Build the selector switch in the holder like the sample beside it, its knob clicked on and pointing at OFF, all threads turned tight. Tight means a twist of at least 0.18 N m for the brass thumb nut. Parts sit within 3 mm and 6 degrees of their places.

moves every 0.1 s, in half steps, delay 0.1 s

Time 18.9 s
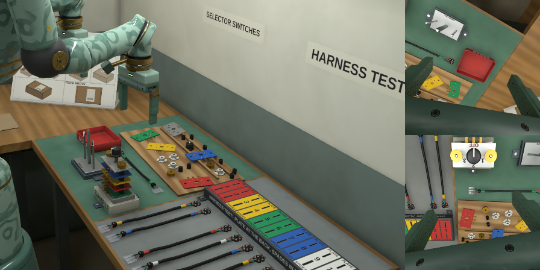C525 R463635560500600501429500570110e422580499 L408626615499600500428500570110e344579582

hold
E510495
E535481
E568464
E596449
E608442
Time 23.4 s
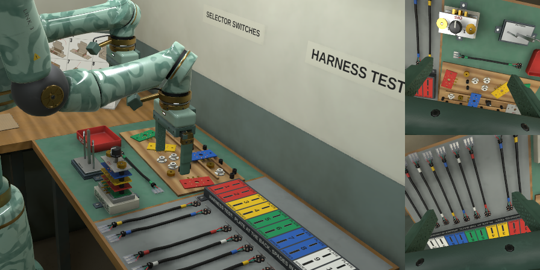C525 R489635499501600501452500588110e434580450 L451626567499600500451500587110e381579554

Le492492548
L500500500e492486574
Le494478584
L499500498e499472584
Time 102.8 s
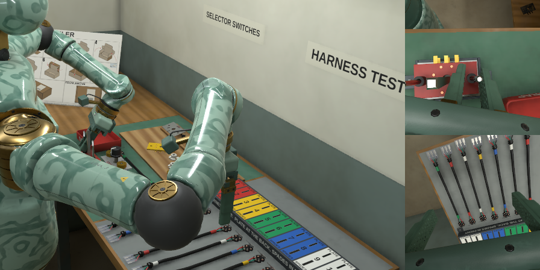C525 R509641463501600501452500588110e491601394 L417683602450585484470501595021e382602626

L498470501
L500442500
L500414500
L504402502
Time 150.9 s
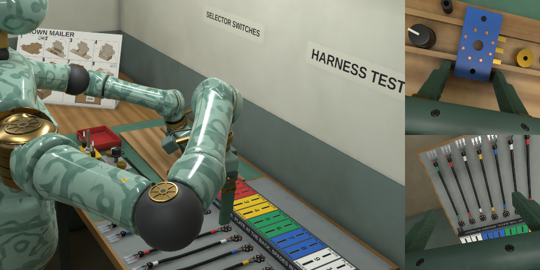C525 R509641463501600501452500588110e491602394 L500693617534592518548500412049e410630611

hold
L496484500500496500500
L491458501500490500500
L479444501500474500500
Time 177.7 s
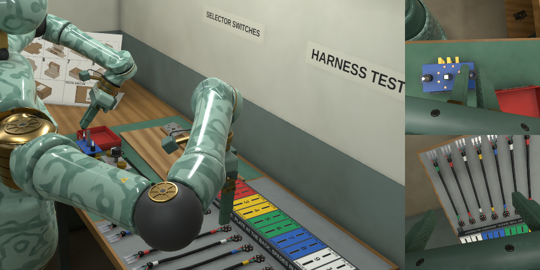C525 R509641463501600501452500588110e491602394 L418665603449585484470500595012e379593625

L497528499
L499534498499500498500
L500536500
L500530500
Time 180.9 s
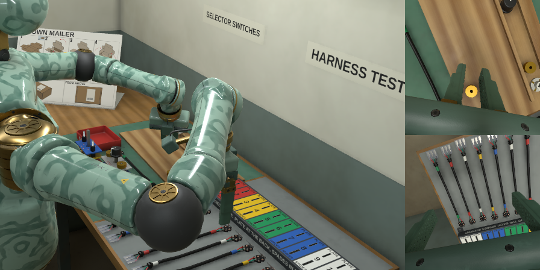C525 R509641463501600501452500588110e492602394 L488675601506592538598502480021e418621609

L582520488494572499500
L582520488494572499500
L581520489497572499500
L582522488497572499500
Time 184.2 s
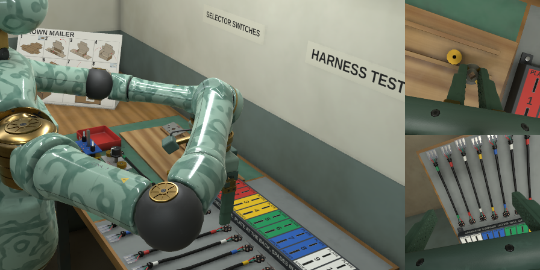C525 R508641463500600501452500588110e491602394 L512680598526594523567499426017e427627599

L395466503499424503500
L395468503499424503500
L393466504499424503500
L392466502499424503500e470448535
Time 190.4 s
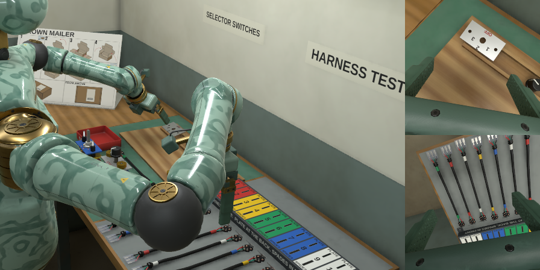C525 R509641463501600501452500588110e491602394 L470677659544575550574501433107e376619625

L546526554508546490500
L532516539505526492500
L515508519
hold
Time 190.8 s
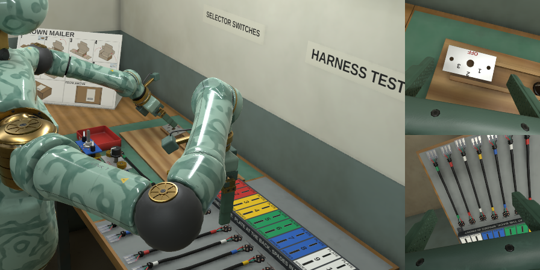C525 R509641463501600501452500588110e491602394 L479682669561570537552501414107e381621624

hold
hold
L513516506499502503500
L526534514496502505500
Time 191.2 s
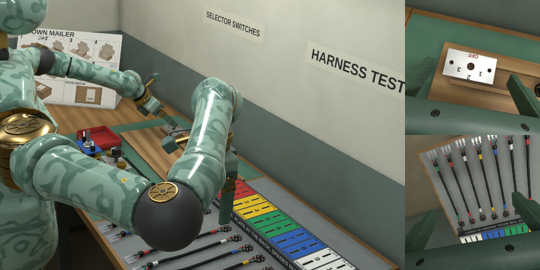C525 R509641463501600501452500588110e492602394 L479682669561570537551501414107e382621624

L529542515496502505500
L523538514498500504500
L511522507
L504508502
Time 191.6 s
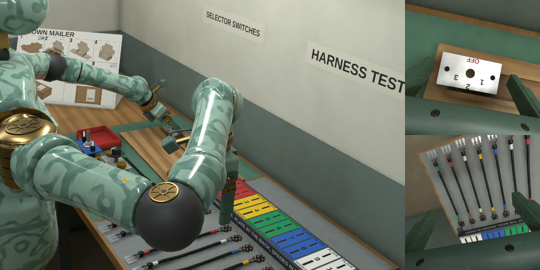C525 R509641463501600501452500588110e492602394 L484690672559573535550500414107e392626621

hold
hold
L499498498500500500474
hold
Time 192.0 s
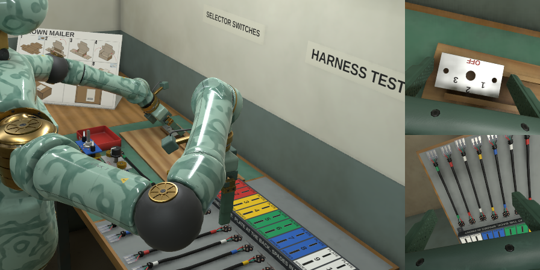C525 R509641463501600501452500588110e492602394 L484691672559572535550500414107e392626621

hold
hold
L500494500
L496472498500498500500
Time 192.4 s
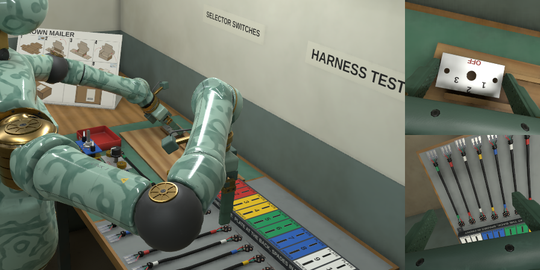C525 R509641463501600501452500588110e492602394 L484691672559573535550500414093e392625621

L492452491498492501500
L477452479499474503500
L467460467499458503500e466484510
L459466462499446503500
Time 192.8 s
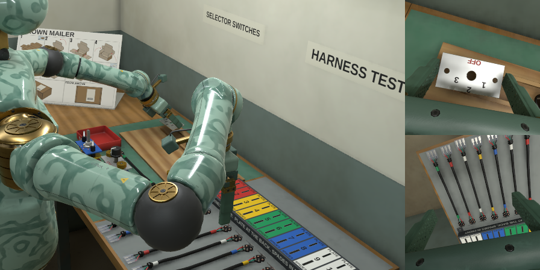C525 R509641463500600501452500588110e491602394 L480682668552574544564501423093e386621624

L455470460497436502500
L452474457497430502500
L449476454497428502500
L447476451497428502500
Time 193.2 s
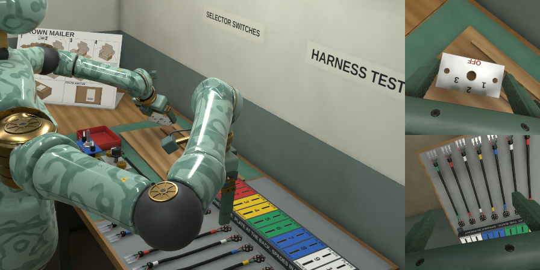C525 R509641463500600501452500588110e491602394 L471676659526575561592499461093e386620624

L446476449495426503500
L448476448495426503500
L449478445495426503500e544484491
L447478443495428503500e542468492
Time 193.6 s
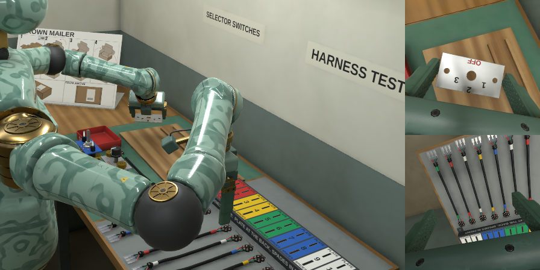C525 R509641463501600501452500588110e491602394 L461672650497577563600499506093e391619623

L447476443496428500500e541458493
L448476441496426500500e535450492
L449478438496426500500
L449476438494426499500
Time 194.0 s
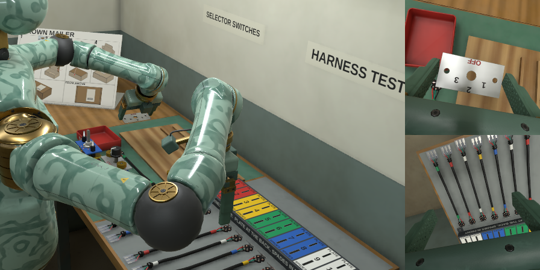C525 R509641463501600501452500588110e491602394 L450667636464579549580499560093e400608621

L450476437494426499500
L452476436494424499500
L454476435496424498500
L455476434496426498500
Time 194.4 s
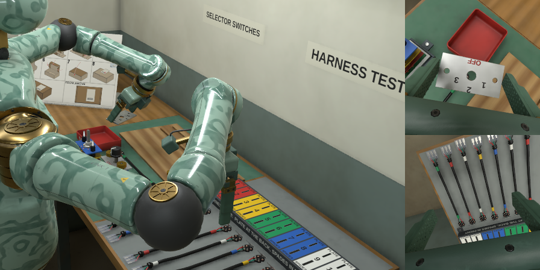C525 R509641463500600501452500588110e491602394 L440662623447581523539499592093e401597620

L455476434498426497500
L457478432498426497500e461478510
L460482433498426497500
L459486431498426497500
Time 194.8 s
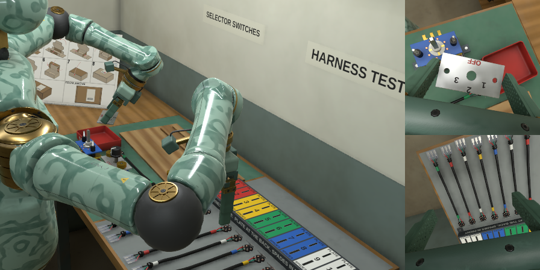C525 R509641463500600501452500588110e491602394 L432658610445583494488499599093e393591622

L456490426500428496500
L457498428500438496500
L467510445499460498500
L481516467497480499500
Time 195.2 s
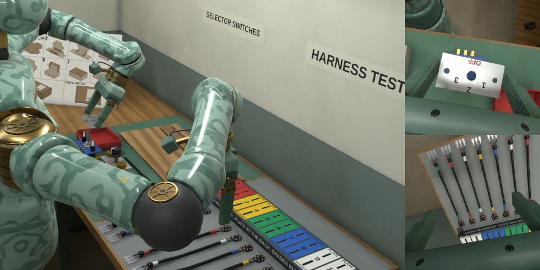C525 R508641463501600501452500588110e491602394 L424658597454585474449499586093e381590624

L493512485
hold
hold
L498506497
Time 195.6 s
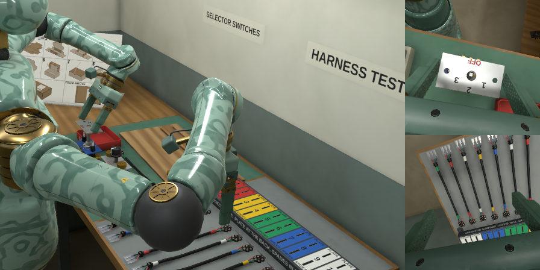C525 R509641463501600501452500588110e491602394 L423659595455585471446500584093e380591625

L496516498501500497500
L496526498
L497532499501500497500
L499530498
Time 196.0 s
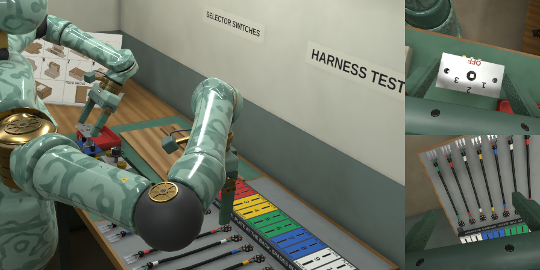C525 R509641463501600501452500588110e491602394 L422664595456585472447501584093e379594625

L499524498
L500524500
L500526500
L500518500
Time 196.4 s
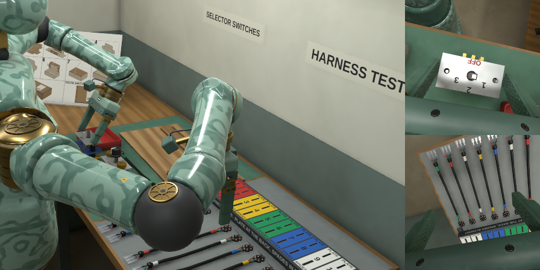C525 R509641463501600501452500588110e491602394 L422670595456585472446501584093e380597625

hold
hold
hold
L500500500
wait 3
L500500500500500500511
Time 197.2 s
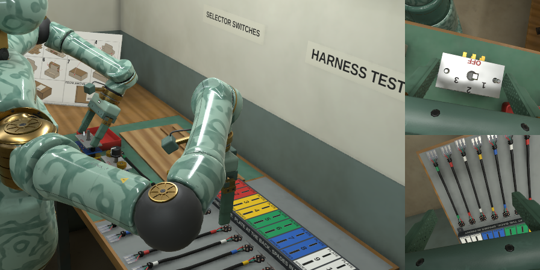C525 R508641463501600501452500588110e491602394 L422671595456585472446501584093e381597625

hold
hold
hold
L500496500
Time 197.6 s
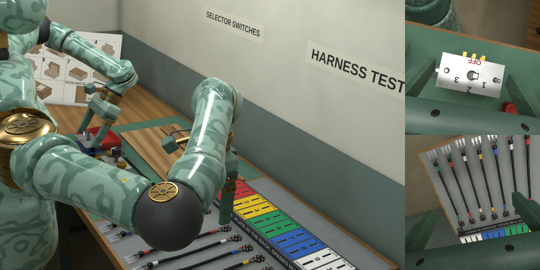C525 R509641463501600501452500588110e491602394 L422671595456585472447501584104e381597625

L500480500
L500458500
L519452497502500496500
L548462493505498490500
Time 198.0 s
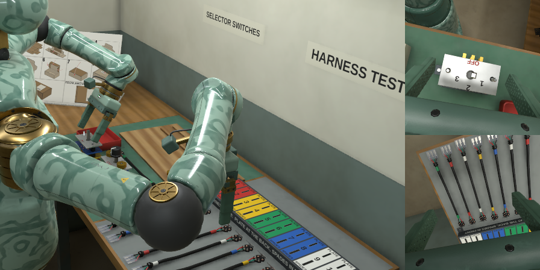C525 R508641463501600501452500588110e491602394 L424664595457586472446501584104e380594625

L576490492509500485500
L590520493513500483500
L596538491513500480500
L598542490514500477500
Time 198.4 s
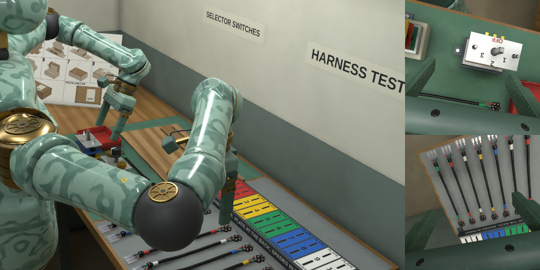C525 R509641463501600501452500588110e492602394 L442666593468592479446500584104e392594622

L598540490516500476500
L599540492516500476500
L599540492513500475500
L599540492513500475500
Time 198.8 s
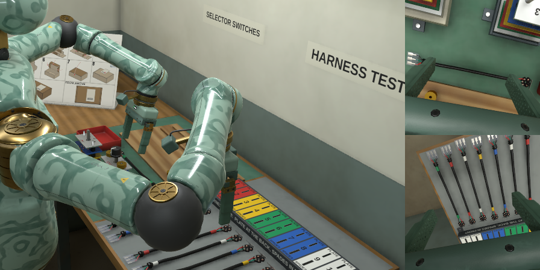C525 R509641463501600501452500588110e491602394 L460673591481597488446500584104e403597619

L598538490514500477500
L596538491514500477500
L583532492512500481500
L562526494509500487500
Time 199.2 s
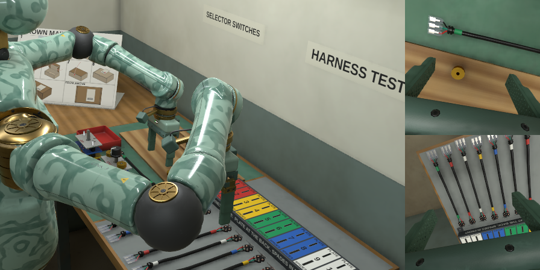C525 R509641463501600501452500588110e492602394 L481682590497600498446500584104e418604611

L536516496503500493500
L514506500
hold
hold
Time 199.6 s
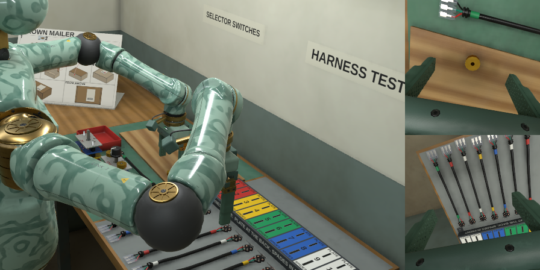C525 R509641463501600501452500588110e491602394 L486684589499600499446501584104e421606609

L499500498
hold
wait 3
L498512501502500499460
L498524501502500499460
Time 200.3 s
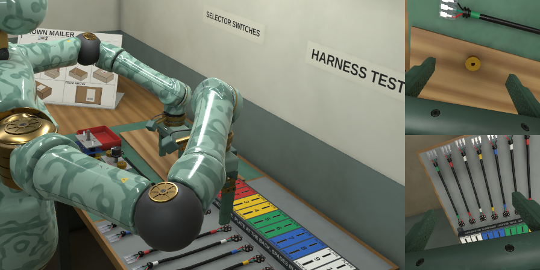C525 R509641463501600501452500588110e491602394 L486684589500600499446501584101e421606609

L498530501502500499460
L500528500499500498472
L499528498
L497524499500500500500
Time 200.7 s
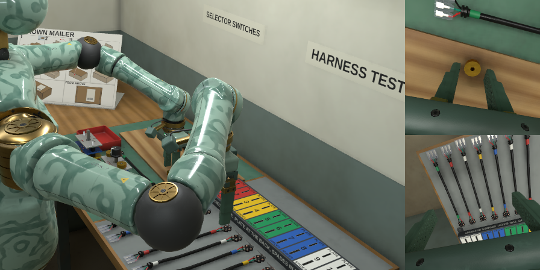C525 R509641463501600501452500588110e491602394 L486690589500600499446501584036e421610608

L497514499
L500504500
hold
hold
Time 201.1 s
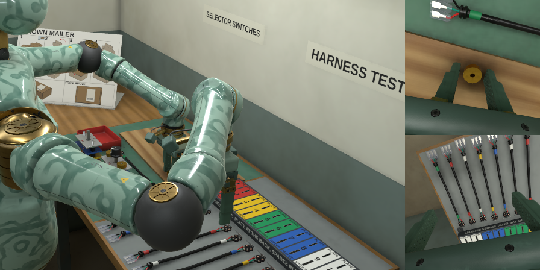C525 R509641463501600501452500588110e491602394 L486693589500600500446500584036e421611608

hold
hold
L498498501
hold
hold
L500498500
hold
hold
L500500500500500500484
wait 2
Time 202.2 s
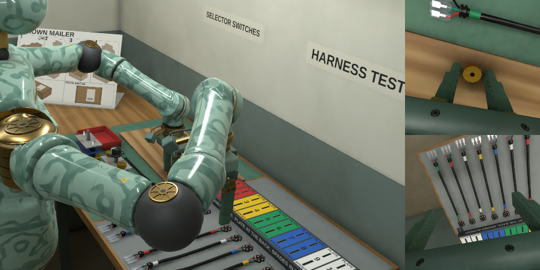C525 R509641463501600501452500588110e491602394 L486693589500600500446500584025e421611608

hold
L496484500
L491456501500498500493
L471436507500490500500e472450523
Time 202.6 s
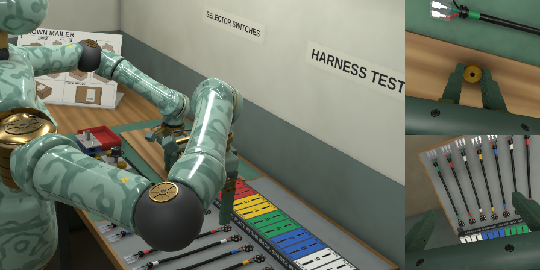C525 R509641463500600501452500588110e491602394 L485689590500600500446501584025e420609609

L438434511500478500500e450444537
L412440518500470500500e423442547
L401444520499466503500e415452545
L400446521499464503500e410458538
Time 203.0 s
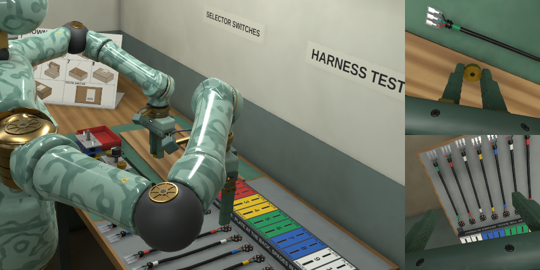C525 R509641463500600501452500588110e492602394 L470676593501600500431501572025e406597618

L397448520499464503500e404464532
L398446522499464503500e397466528
L397448520499462503500
L397450520499462503500
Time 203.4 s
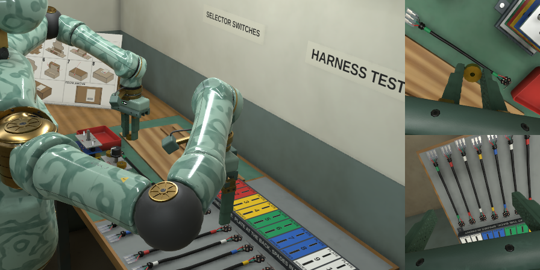C525 R509641463501600501452500588110e491601394 L449665597501600500415501552025e384591624

L397454520499464503500
L395462522499464503500
L392474521499466503500e375540497
L406492520499472503500
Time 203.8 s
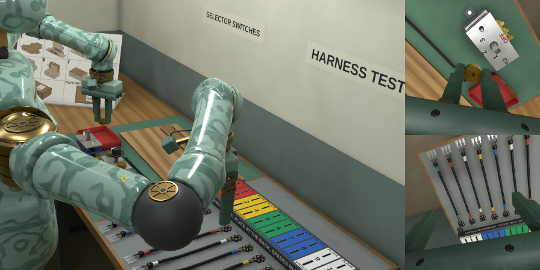C525 R509641463500600501452500588110e491602394 L428657601501600499404501529025e359594624

L435512513501484502500
L464516506
L485510502
R500500500
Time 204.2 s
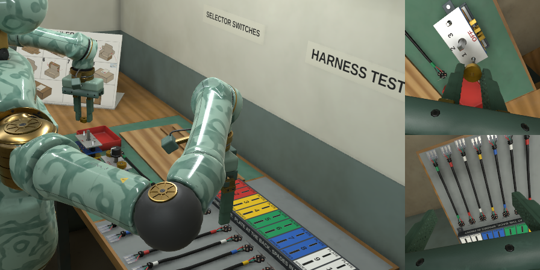C525 R509641463501600501452500588110e491602394 L419659603500600500402501522025e349600623

hold
hold
L500510500
L500520500
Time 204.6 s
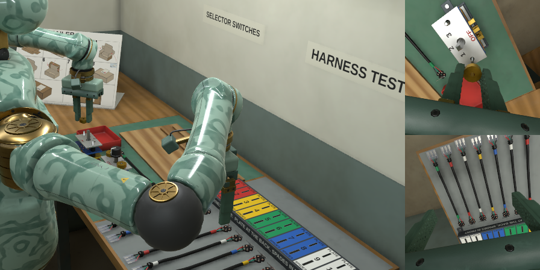C525 R509641464501600501452500588110e492602394 L419660603500600500402500522025e349600623

L500530500
L500532500
L500526500
L500520500
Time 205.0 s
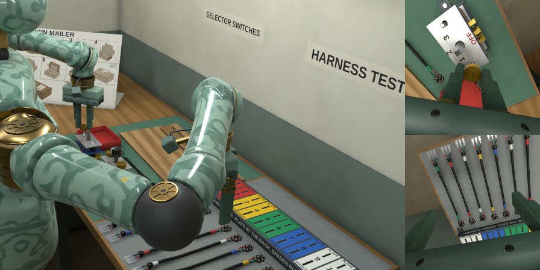C525 R509641464501600501452500588110e492602394 L419667604500600500402500522025e350601623

L499516498
L498514501498502501500
L500508500497522499500
L500504500499546498500
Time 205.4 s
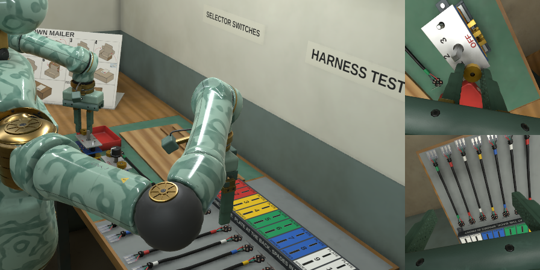C525 R509641463501600501452500588110e492602394 L418669603500600499403500524025e350602623

L500504500500576500500
L500504500500600500500
L500504500499612498500
L500504500499614498500
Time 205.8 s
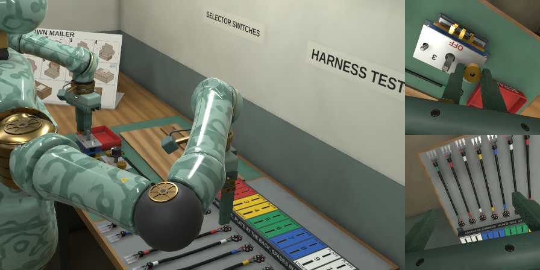C525 R508641463501600501452500588110e492602394 L418669603500600499440500580025e350603623

L502504499499614498500
L502504499499614498500
L502504499499614498500
L499504498499614498500
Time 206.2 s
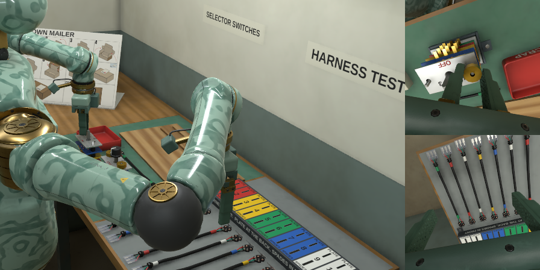C525 R508641464501600501452500588110e492602394 L418669604500600500517501599025e350604623

L499504498499614498500
L499504498499614498500
L501504497499614498500
L499504498497614499500
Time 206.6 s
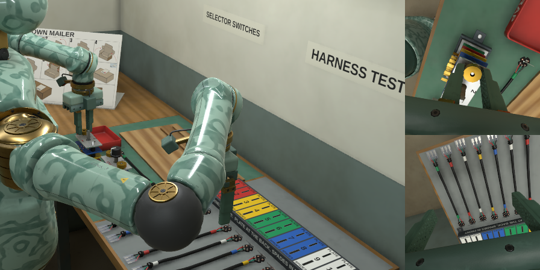C525 R508641464501600501452500588110e492602394 L418669604500600500583500555025e350605623

L499504498497614499500e501496502
L499504498499614498500
L499504498499614498500
L499504498499614498500
